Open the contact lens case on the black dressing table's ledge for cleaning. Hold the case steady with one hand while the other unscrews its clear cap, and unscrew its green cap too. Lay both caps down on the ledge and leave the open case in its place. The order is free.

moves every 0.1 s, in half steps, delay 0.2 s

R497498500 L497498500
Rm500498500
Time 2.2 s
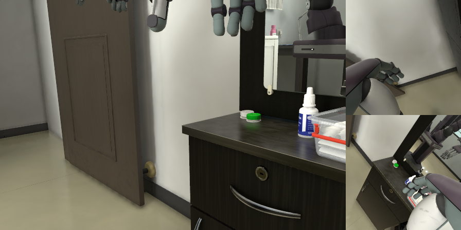C512 R508495333500600500555500584114t515476637i521609641m504609641r487610636l472611618e432378296 L461475446500600500445500416114t515524637i521391641m504391641r487390636l472389618e379397365

Ri498500500m500476498r500488501l500497502
Ri496500500m501443479r501451491l498472508
Ri495500500m502433452r502429464l501433494
Ri496500500m502454446r504440438l505424460
Rm502482463r503471451l507454439
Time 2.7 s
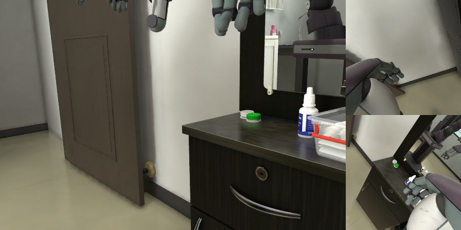C512 R507495333500600500555500584091t515475637i517609641m505553619r489561625l470578626e432378296 L461475446500600500445500416114t515524637i521391641m504391641r487390636l472389618e379397365

Rl504487453
Rm500499495r500499492l502502483
Rr500500493l501501495
Rl501501497 Lm500502500
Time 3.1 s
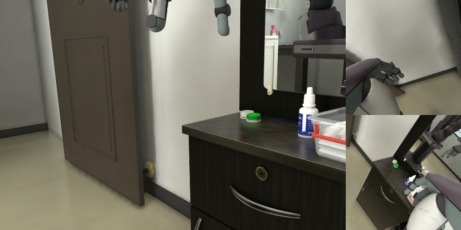C512 R507495333500600500555500584082t515475637i515609641m507535582r492532577l477531566e432378296 L461475446500600500445500416114t515524637i521391641m504391641r487390636l472389618e379397365

Rl500501497 Li498500500m500520499r500512501l500503502
Li496500500m500553482r501549491l498528508
Li495500500m502566459r502571464l501567494
Li496500500m503550444r504560438l505576460
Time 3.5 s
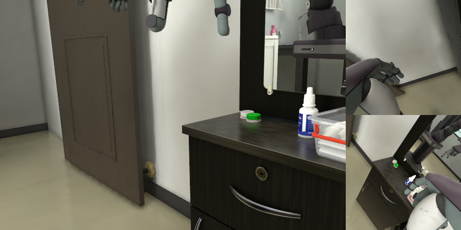C512 R507495333500600500555500584082t515475637i515609641m506535580r492532570l478532563e432378296 L461475446500600500445500416112t515524637i520391641m504403640r487397637l472391619e379397365

Lr503529451l507546439
Lr501506471l504513453
Lm500501494r500500490l502498483
Ll501499495
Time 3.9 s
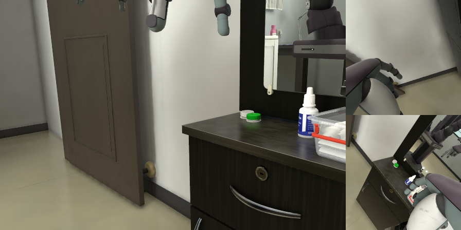C512 R507495333500600500555500584082t515475637i515609641m506535580r492532570l478532563e432378296 L461475446500600500445500416082t515525637i515391641m507465582r491468576l477470568e379397365

R499496499 Ll501499497
L499502499l500499497
Re496506499 L499506499e500510500
Re490512499 L499514499e500516500
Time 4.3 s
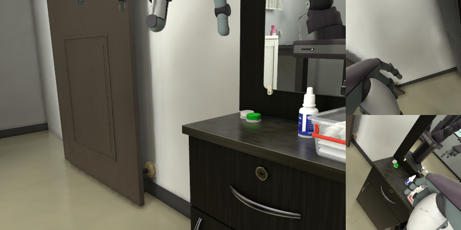C512 R508495333500600500555500584082t515475637i515609641m506535580r492532570l478532563e432377296 L461475446500600500445500416082t515525637i515391641m507465580r491468571l478468563e379397365

Re486518498 L497518500e500524500
R497496500e481520497 L496522499e500528500
Re480524495 L497528500e501532499
Re477528495 L499534499e501536499
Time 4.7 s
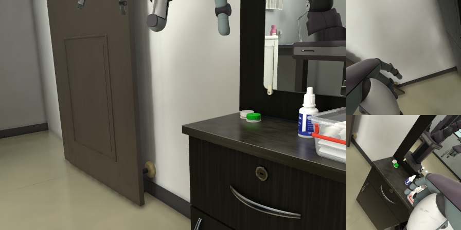C512 R508495333500600500555500584082t515475637i515609641m506535580r492532570l478532563e430379296 L461478446500600500445500416082t515525637i515391641m507465580r491468571l478468563e379399365

Re476532494 L497538500e500542500
Re473536494 L497542500e500544500
Re470540494 L497544500e500548500
Re470542494 L497548500e500552500
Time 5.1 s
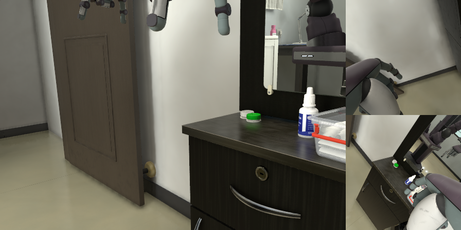C512 R508495333500600500555500584082t515475637i515609641m506535580r492532570l478532563e427383295 L461483446500600500445500416082t515525637i515391641m507465580r491468570l478468563e379405365

Re470546494 L499552499e501556499
Re470548494 L499554499e501556499
Re471548496 L499556499e501558499
R497496500e474550496 L497558500e501558499
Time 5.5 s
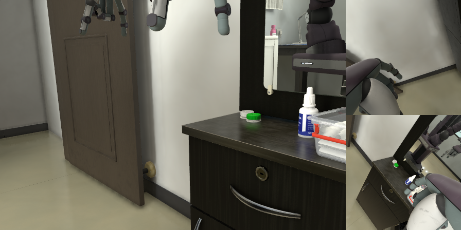C512 R508495333500600500555500584082t515475637i515609641m506535580r492532570l478532563e422390294 L461492446500600500445500416082t515525637i515391641m507465580r491468570l478468563e379413365

Re474550496 L497560500e503558500
Re476550497 L497560500e503558500
Re479550497 L497558500e503558500
Re479550497 L497558500e501556499
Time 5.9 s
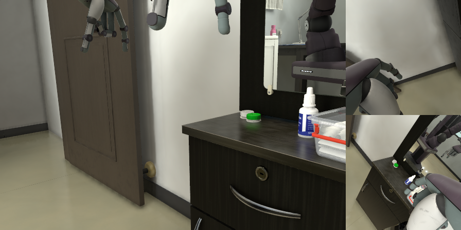C512 R508495333500600500555500584082t515475637i515609641m506535580r492532570l478532563e417397293 L461501446500600500445500416082t515525637i515391641m507465580r491468570l478468563e380422365

Re481552497 L497554500e500556500
R497498500e481552497 L499554499e500556500
Re483552498 L499552499e500556500
Re484552499 L499550499e500554500
